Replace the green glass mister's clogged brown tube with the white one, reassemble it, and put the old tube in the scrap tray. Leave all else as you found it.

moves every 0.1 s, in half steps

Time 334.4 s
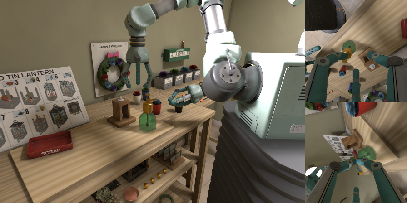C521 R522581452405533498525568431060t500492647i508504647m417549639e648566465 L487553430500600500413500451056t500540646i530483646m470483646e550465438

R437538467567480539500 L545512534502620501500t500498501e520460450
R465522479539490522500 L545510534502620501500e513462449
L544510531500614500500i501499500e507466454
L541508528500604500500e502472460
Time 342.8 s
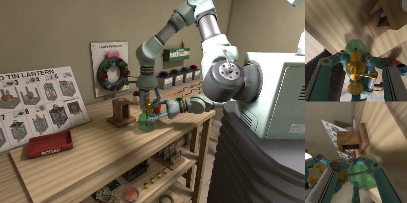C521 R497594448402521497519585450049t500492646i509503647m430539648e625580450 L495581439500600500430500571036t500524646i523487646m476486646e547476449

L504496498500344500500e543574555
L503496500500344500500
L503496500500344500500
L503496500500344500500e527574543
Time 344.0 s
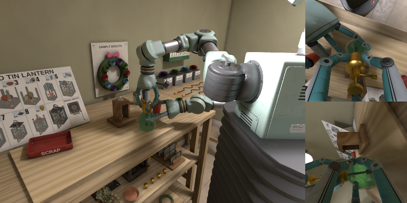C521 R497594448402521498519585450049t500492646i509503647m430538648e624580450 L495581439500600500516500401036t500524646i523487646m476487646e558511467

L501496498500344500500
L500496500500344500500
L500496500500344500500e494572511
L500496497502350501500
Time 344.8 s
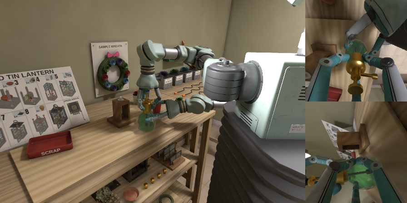C521 R496594448402521498519585450049t500492647i509502647m430539648e624580450 L495581439500600500598500481036t500524646i522486646m475487646e558529470

Ri495504498
Ri493506497
Rt500502498i488508496 Lt500481491i477511488m526514487
Rt500502497i486506495 L501496496502504501500t500494498i491504497m509505497
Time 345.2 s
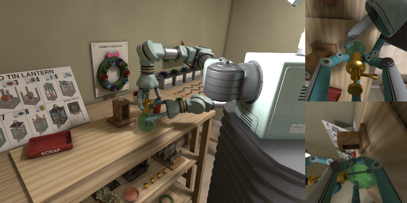C521 R496594448402521498519585451049t500491647i511503647m432538648e624580450 L495581439500600500598500482037t500525646i522486646m475487647e557529470

Rt500503496i485505495 Lt500501500i501500500m499500500
Lt500502500i502499500m498499500
L501496496500506500500t500502500i502498500m498498500
Rt500500502i495503500 L500496497500512500500t500503500i503497500m497498500
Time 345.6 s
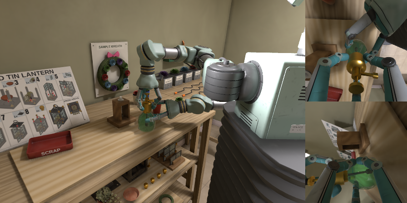C521 R496594448402521498519585451049t500492645i510502647m431539648e624580450 L495581439500600500598500479043t500529647i525485646m472486647e557528470

Ri493504500 L503498497500526500500t500506500i505497500m497497500
Ri490506499 L503498497500564500500t500506500m498498500
Ri487507497 L503498497500604500500t500504500
Rt500502500i486506495 L501498498500636500500t500501500m500499500e509434492
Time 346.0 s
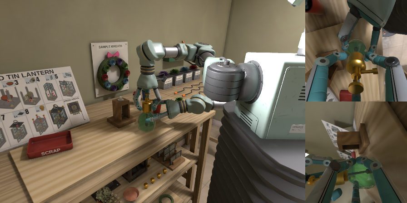C521 R497594448402521498519585450049t500491647i510502648m431539648e625581450 L495581439500600500589500454052t500535647i529482646m470483647e558525469

Rt500501500i486506494 L501496498500650500500
L501496498500656500500
L501496498499658502500
L501496498499658502500e501428480
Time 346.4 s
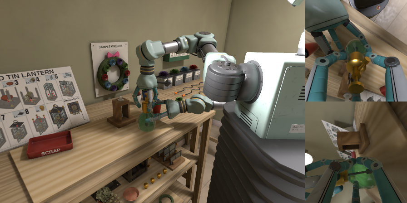C521 R497594448402521498519585451049t500492647i509502647m431539648e624580450 L495581439500600500517500401053t500535647i529482646m470483647e558513467

L501496498500660500500
L503496500500660500500
L503498497500660500500
L503498497502658501500e491428472
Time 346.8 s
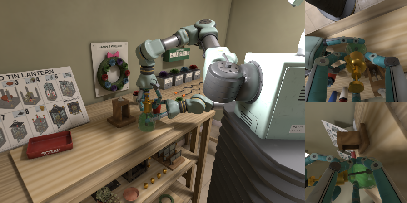C521 R497594448402521498519585451049t500492647i509502647m431539648e624580450 L495581439500600500436500423053t500535647i529482646m470483647e557501463

L503498497500658500500
L501496498500660500500
L501496498500660500500e479428462
L503496500502660501500
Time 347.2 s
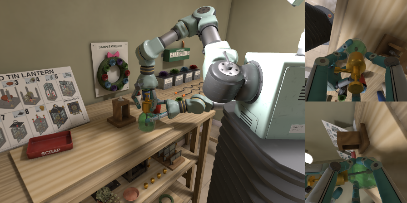C521 R497594448402521498519585451049t500492647i509503647m431539648e624580450 L495581439500600500400500498053t500535647i529482646m470483647e554490458

L503496500502658501500
L504496498502658501500e465430451
L503496497500660500500
L503498497500660500500
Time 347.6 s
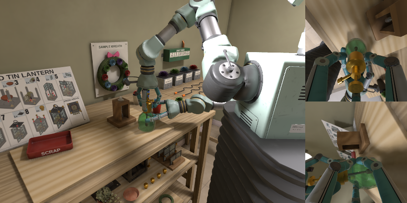C521 R497594448402521498519585451049t500492647i509503647m431539648e624580450 L495581439500600500433500574053t500535647i529482646m470483647e549478450

L501498498500660500500
L501498498502660501500e443438431
L503496500502658501500
L503496500502658501500
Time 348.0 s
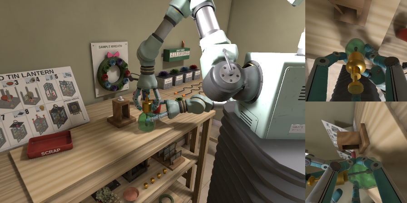C521 R497594448402521498519585450049t500492647i509502647m431539648e625580450 L495581439500600500502500600053t500535647i529482646m470483647e541468440

L503496500500658500500
L501496498500660500500
L500496500500652500500
L500496500502612501500
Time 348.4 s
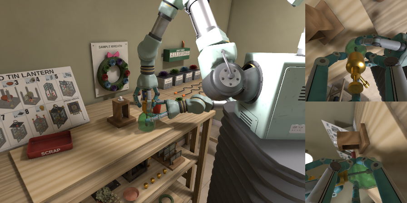C521 R497594448402521498519585451049t500492647i509502647m431539648e625580450 L495581439500600499582500557053t500535647i529482646m470483647e531461428

hold
L503498500
L504498498500508500500
hold
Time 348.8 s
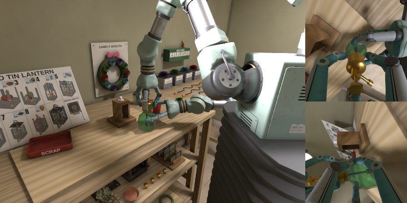C521 R497594448402521498519585451049t500492647i509502647m431539648e625580450 L495581439500600500591500541053t500535647i529482646m470483647e528460425

hold
L503498497500502500500t500495500i498502501m504502500
L501496498500504500500i497503501m505503500
Lt500495500i496503500m505503500
L501496498t500495500i495503500m505503500
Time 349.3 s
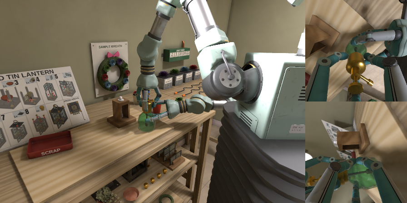C521 R497594448402521498519585451049t500492647i509502647m431539648e625580450 L495581439500600500592500539044t500530647i527485647m474485647e527460425

Lt500495500i495503500m501500500
Lt500495500i495503500
Lt500494498i493504497m509505497
L503498497500492500500t500486494i482511491m521512490
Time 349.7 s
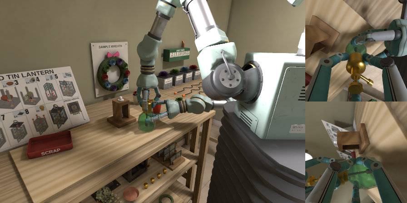C521 R497594448402521498519585451049t500492647i509502647m431539648e625580450 L495580439500600500592500539039t500526647i524486647m475485647e527460425

L503498497500454500500t500482491i477514487m526515486
L503498497500408500500m525515487
L501496498500372500500i477512488m523515488e552526560
L501496498500354500500
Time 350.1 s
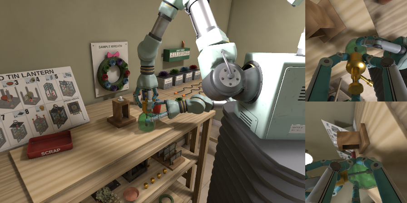C521 R497594448402521498519585451049t500492647i509503647m431539648e625580450 L495581439500600499564500577037t500526646i523487646m476486646e531462429

L503496500502348501500
L503496500502346501500t500481492i476513487m524516487
L504496498502346501500t500482492i477512488m522515488
L503496497500346500500t500481492i476513487m524516487
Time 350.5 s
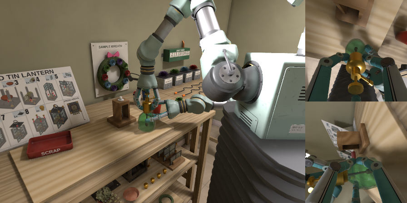C521 R497594448402521498519585451049t500492647i509503647m431539648e625580450 L495581439500600500487500599037t500526646i523487646m476486646e541468440

L503496500500346500500t500479490i473514484m527517485
L503496500500344500500t500476488i470516482m529519482
L503496500500344500500t500475488i469517481m530520481
L503496500502344501500
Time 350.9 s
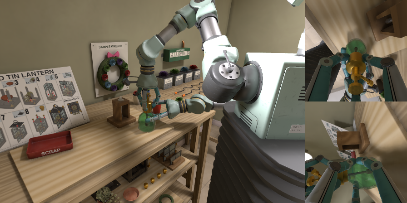C521 R497594448402521497519585451049t500492647i509503647m431539648e625580451 L495580439500600500417500556036t500525646i523487646m477486646e550479451

L501496498502346501500e535574552
L501496498500346500500
L501496498500344500500
L501496498500344500500
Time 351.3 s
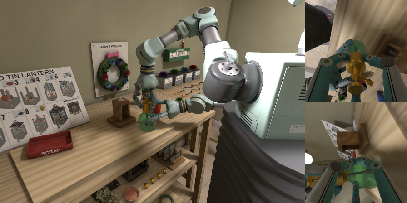C521 R497594448402521498519585450049t500492647i509503647m431539648e625580450 L495580439500600500403500477036t500525646i523487646m477486646e555490458

L503496500500344500500e519576536
L503496500502344501500
L501496498502344501500
L501496498500344500500e510574526
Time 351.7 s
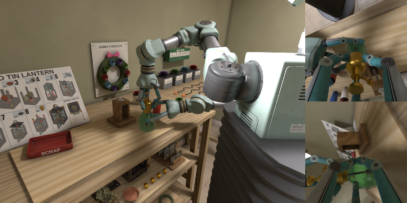C521 R497594448402521498519585450049t500492647i509503647m431539648e625580450 L495580439500600500453500412036t500526646i523487646m476486646e558502464

L501496498500344500500
L501496498500344500500
L501496498502344501500
L501496498502344501500e500572516
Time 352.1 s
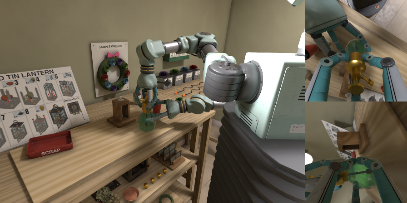C521 R497594448402521498519585450049t500492647i509503647m431539648e624580450 L495580439500600500534500406036t500526646i523487646m476486646e559514467

L501496498502344501500
L501496498502352501500
L501496498500390500500
hold
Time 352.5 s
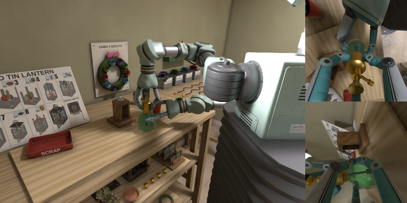C521 R497594448402521498519585451049t500492647i509503647m431539648e624580450 L495580439500600499588500452036t500526646i522487646m476486646e558524469

hold
Lt500480491i476513487m524516487
Lt500481491m523516487
Lt500478490i474514485m526518485
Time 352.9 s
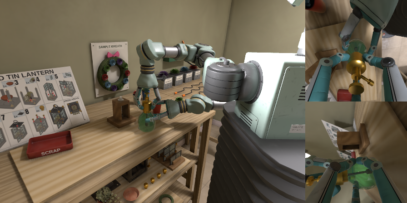C521 R497594448402521498519585451049t500492647i509503647m431539648e624580450 L495580439500600499591500458037t500526646i522487646m476487646e558526469

Lt500482492i478512489m522514489
L501496498502502501500t500494498i492504497m508505497
L501496498502504501500t500501500i501500500m500499500
Lt500502500i502499500m499499500
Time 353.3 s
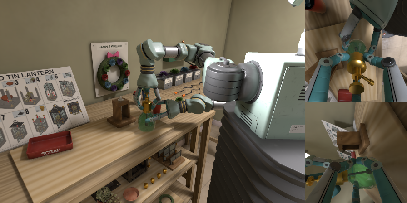C521 R497594448402521498519585451049t500492647i509503647m431539648e624580450 L495580439500600500590500457040t500528647i524486646m474486647e558526469

L503496497500504500500t500502500i503498500m498498500
L503496497500510500500t500503500i503498500m497498500
L503496497500524500500t500505500i505497500m496497500
L503498497500562500500m498498500
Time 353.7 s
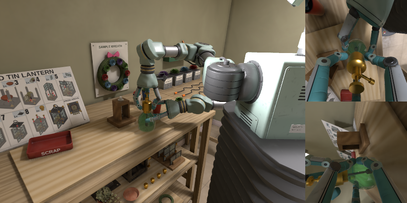C521 R497594448402521498519585451049t500492647i509503647m431539648e624580450 L495580439500600500587500451049t500533647i528484646m471484647e558525469

L503498497500602500500
L503498497500634500500e504434488
L501496498500650500500
L501496498500656500500
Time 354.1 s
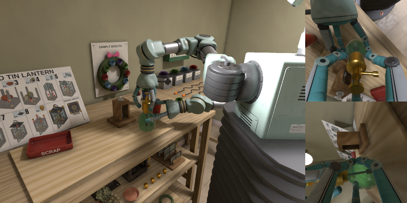C521 R497594448402521498519585451049t500492647i509503647m431539648e624580450 L495580439500600500536500407052t500534647i530483646m470483647e558516468

L501496498500658500500
L501496498500658500500e496428479
L501496498500658500500
L501496498500656500500
